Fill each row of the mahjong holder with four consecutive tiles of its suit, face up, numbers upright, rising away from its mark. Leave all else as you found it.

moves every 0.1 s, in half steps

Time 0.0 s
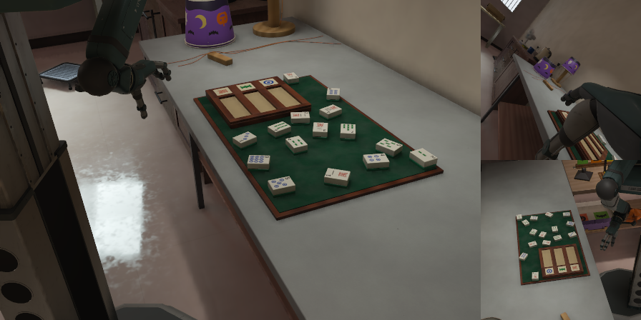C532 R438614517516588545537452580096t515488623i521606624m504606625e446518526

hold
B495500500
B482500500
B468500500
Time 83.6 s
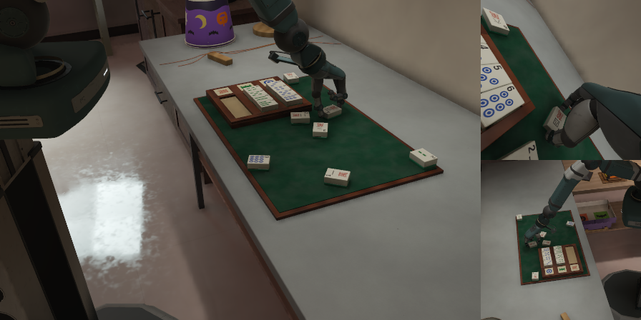C532 R546629514507599489584500554027t515517624i515574625m506544574e469507480

R489468502491488503500m500500497
R476448503479470506500t501512498i501489498m500500497
R462440506466452510500m500500497
R450442508458438514500m500500497
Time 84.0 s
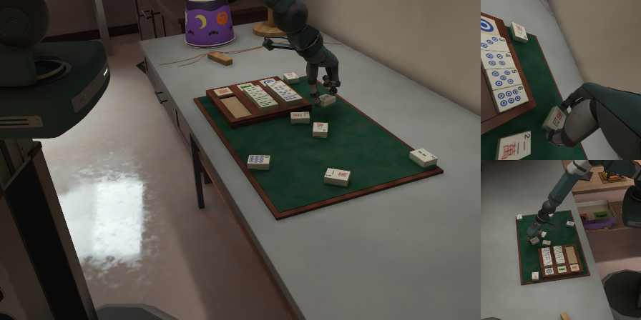C532 R541619514507597475571513569025t515518624i515573625m506544570e464500480

R440454509454426518500t501511498m500500497
R436474507454420521500
R436492507458418522500m500500497
R437500506464416523500
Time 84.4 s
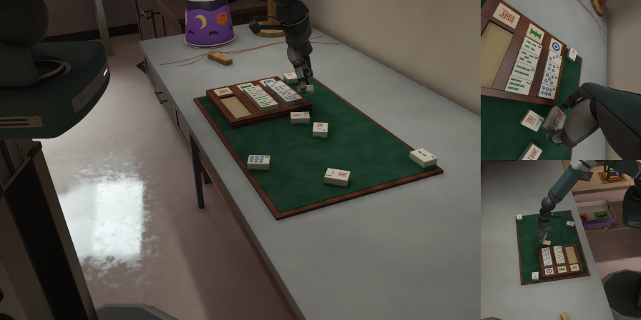C532 R528613515516586452521545587025t515518624i515573625m506544566e459495483

R436502505468414524500m500500497
R435502503471412527500
R436502502473412530500
R438500500478412532500m500501499
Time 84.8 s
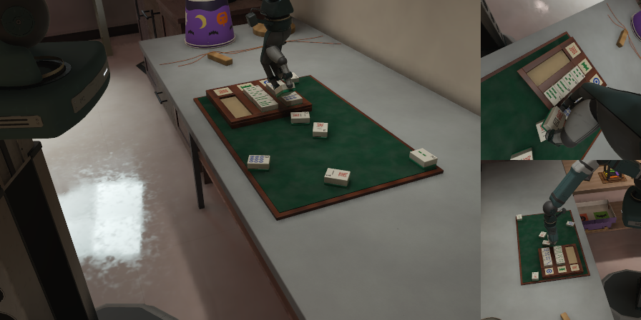C532 R516613516534580450458560568025t515518624i515573625m506544564e457495488

R438500500483414535500
R438500498486416538500
R439500496490416539500
R442500496494418544500
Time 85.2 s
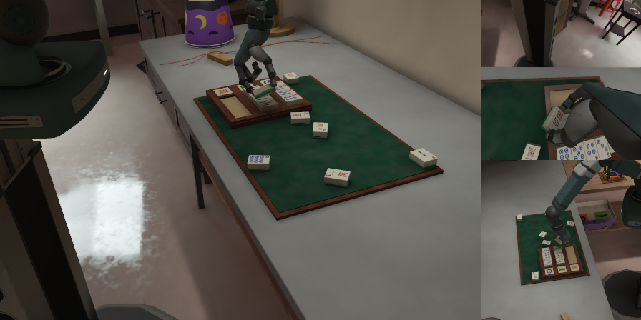C532 R503613516539585466415548521026t515518624i515573625m506545563e455496492

R443502498497422544500
R450516500500432541500
R460528499501444537500
R475530499502464526500
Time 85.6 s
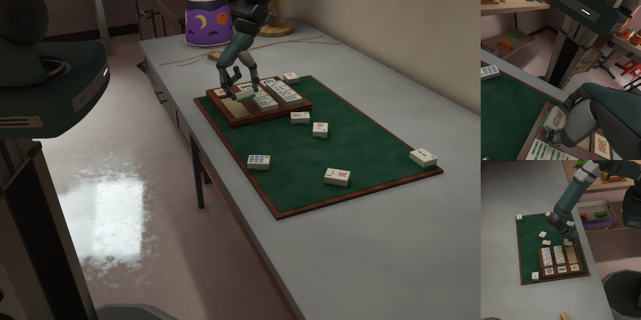C532 R492616516525595483406520473026t515518624i515573625m506545563e455500496

R487526498499482514500
R496516498500494506500
R499506499
hold
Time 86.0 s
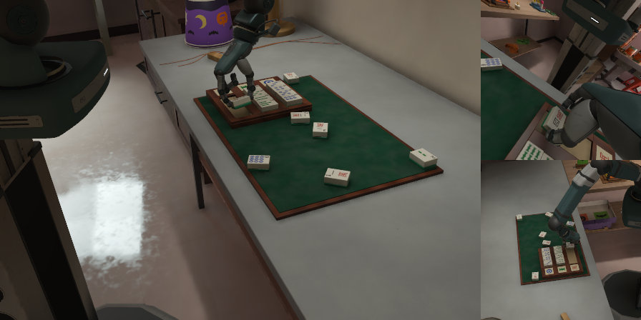C532 R490620516520597485407514465026t515518624i515573625m506545563e456503498

hold
hold
R501512499501500499500
R500522497503500497500
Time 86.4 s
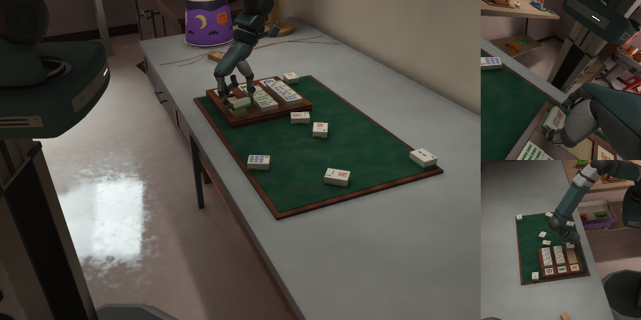C532 R490621516520597485407514466026t515518624i515573625m506545563e456503498

R497518497
R497506497499500501500
R503504500490500512500
R508506503482500522500
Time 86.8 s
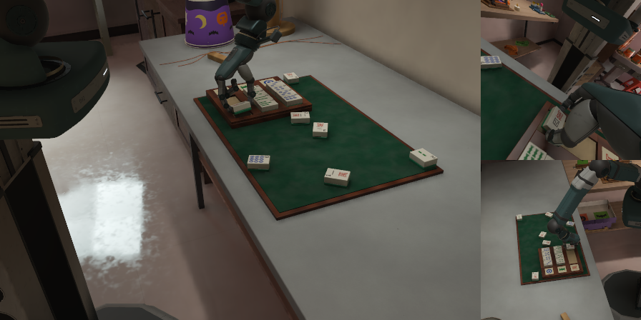C532 R490623516515597481407508465026t515518624i515573625m506545563e458507499

R508506503487500518500
hold
hold
hold
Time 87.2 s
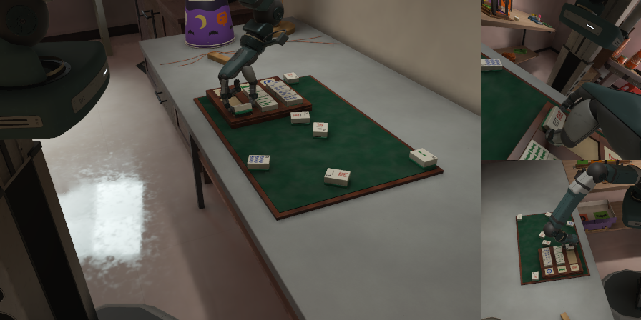C532 R490624516510597477406502465026t515518624i515573625m506545563e460513500

R501504499t500510499i501491499
R503508494501500501500t500509499i501492499
R503508492t500508499i501493499
R503508492503500500500t500507499
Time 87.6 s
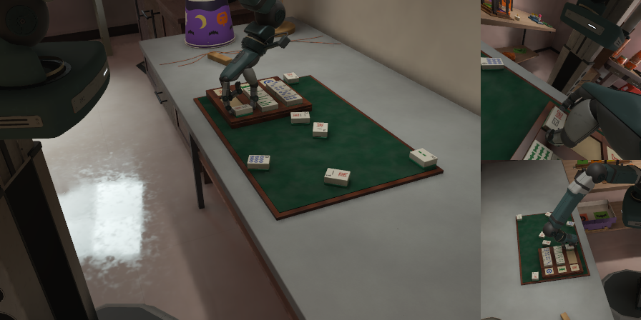C532 R491625515509597478406501465026t515518624i515574625m506545563e461513500

Ri500494499m500500501
hold
Rt501506499
Rm500500501
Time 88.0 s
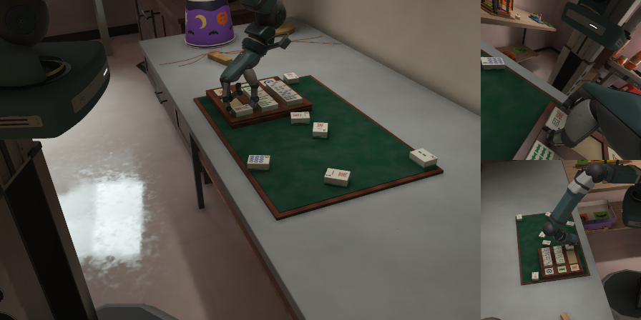C532 R491625514509597479406501465026t514518624i514574625m506545564e461513500

Rt501504500i501496500
R499502501t500502500i500499500
R499500501t500499500i500501500m500500499
Rt500497500i500503500
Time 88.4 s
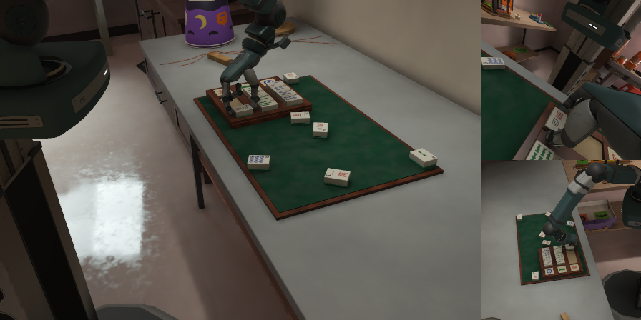C532 R491625514509597479406501465028t514516624i514575625m506545564e461513500

R499498501t500495500i500505500
R500486500
R501472499500504497500t500498500i500504500m500499503
R507458496495514488500i501502500m500500506
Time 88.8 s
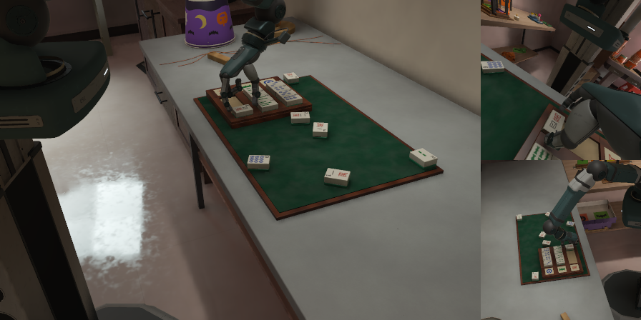C532 R491622514510597479406502466034t514513624i514579625m506544564e460511499

R513450493491530478500t501506500i501496500m500499510
R523462490486548467500i501495500m500500507
R533478486483566458500m500500505
R539492483483578455500t500503500i500497500m500500501
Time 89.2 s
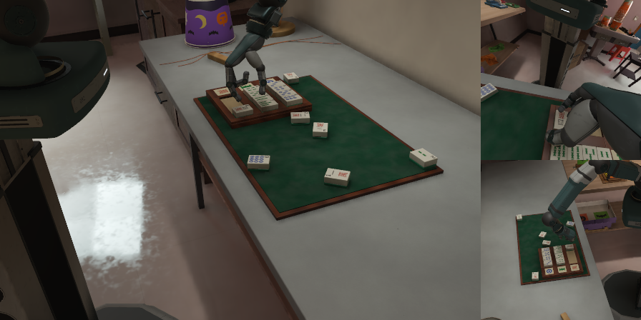C532 R497614511523589461404527505027t515518624i515575625m506544574e459504495

R540498485483584455500t500499500i500500501m500500501
R542502483487588457500t500499500i500501500
R545502483489590459500t500499500i500501500
R545500480493592463500
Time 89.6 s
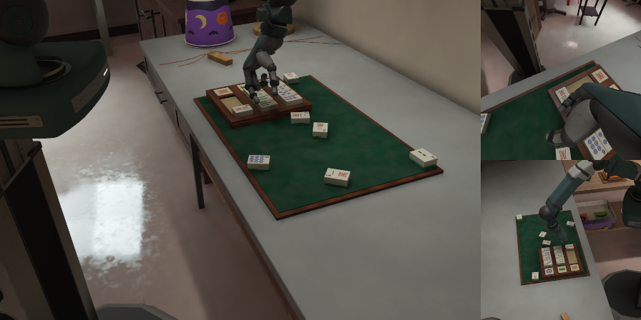C532 R506614507515578439438555555027t515517624i515576625m506544574e461502490

R545500480496594463500t500501500
R546500479500596465500
R548500478503598468500
R546498476505598470500
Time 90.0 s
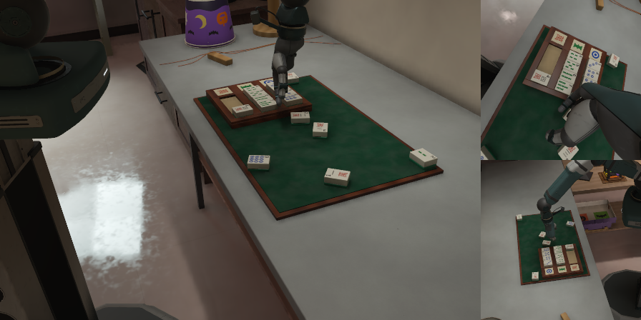C532 R515614502488577437503564577027t515518624i515576625m506544574e463499483

R548498475508598473500
R546498473512598475500
R545498472515598475500
R544496471521600475500
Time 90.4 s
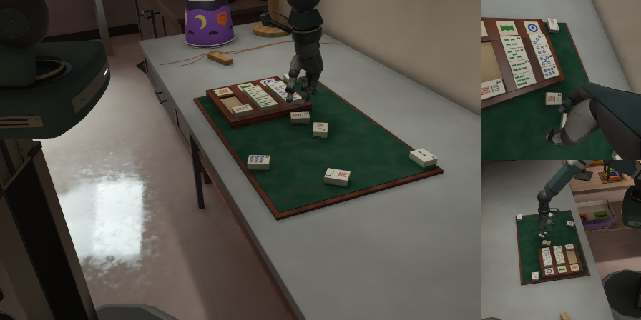C532 R523614498467585459559553561027t515518624i515576625m506544574e464496476

R541498470522598477500
R539500469526594478500
R537506469529590478500
R532520473529580481500
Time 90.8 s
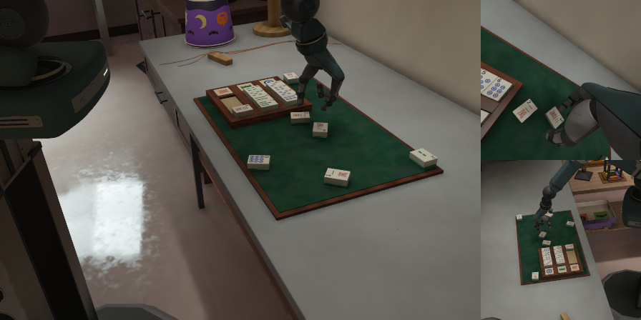C532 R533615493469595506595531506027t515518624i515576625m506544574e463493469

R526532476527566485500
R518534484519544491500
R509528489510522493500
R503518494504508496500
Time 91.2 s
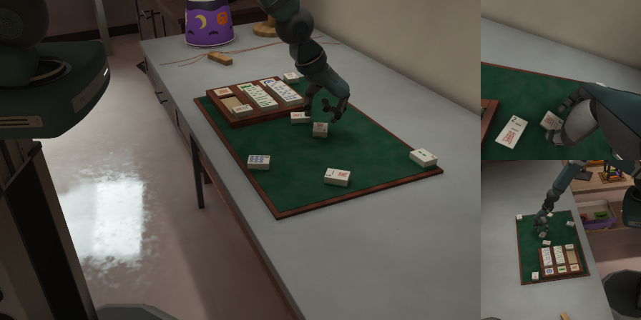C532 R537622491479595525595526482027t515518624i515576625m506544574e466495467

R501508499
hold
hold
hold
R497514500
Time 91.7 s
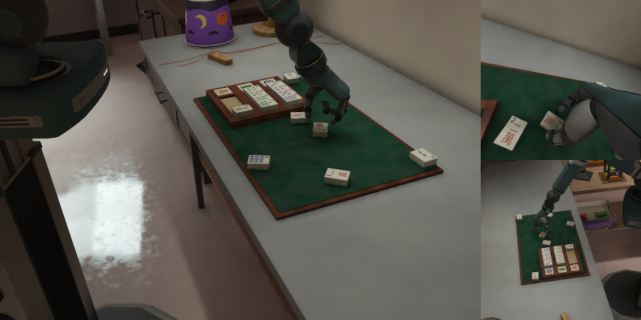C532 R537622491480595525595525482027t515518624i515576625m506544574e466496467

R499528501
R500534500
R501530499t500505500i500495500
R500520500
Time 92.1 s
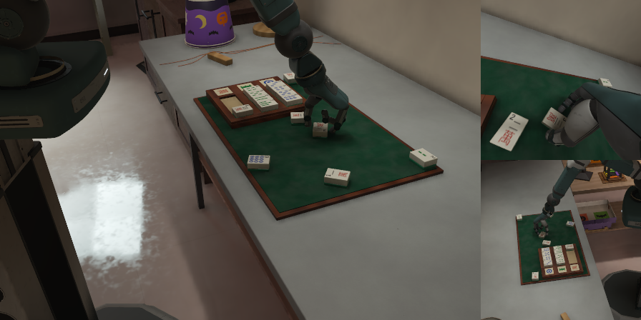C532 R537628491479595525595526482025t515519624i515575626m506544574e469500468

R500508500t500505500i500495500
Rt500504500i500495500
Rt500504500i500495500
Rt500503499i500496499
R497500500500500503500t501507498i501493498m500500497
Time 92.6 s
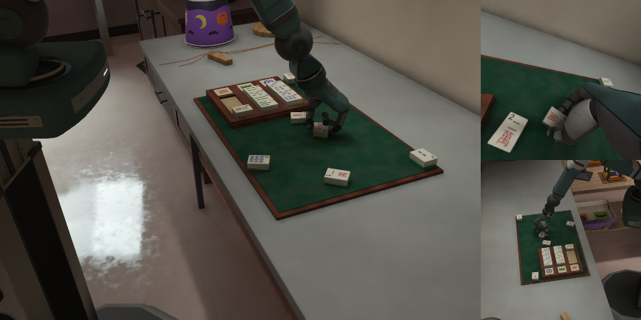C532 R537629491480595525595525482019t515523625i515570626m506544574e470501468

R493488504497494503500t501510497i501490497
R487470512494486503500t501508498i501492498m500500497
R469450526487466507500t500504499i500496499m500500497
R453438541480446508500t500503500m500500497
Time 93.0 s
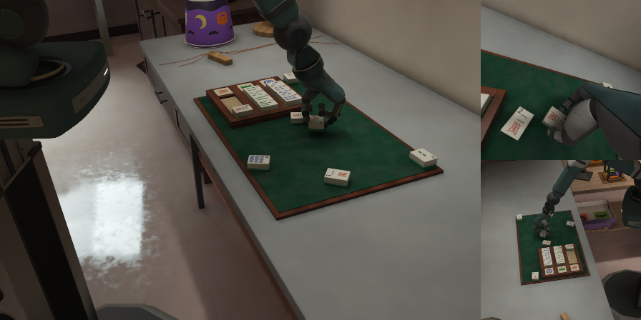C532 R533624493474595517596527493018t515524624i515569625m506544571e466496469

R436442554474428510500m500500497
R424456562473416512500t500505499i501495499m500500497
R420476566473410515500t500507499i501494499m500500497
R418494568474406513500t500508499i501493499m500500497
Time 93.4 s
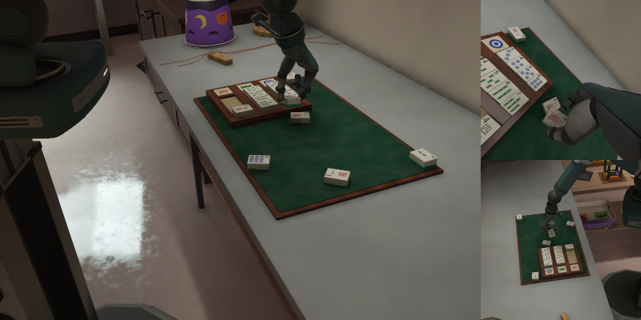C532 R518614504467593481583538541018t515524624i515570625m507544567e458489476

R417502569477404513500i501492498m500500497
R414502566478402515500t500509498i501490498m500501498
R413500565480400516500m500501498
R413502562481402515500t500510498i501489498
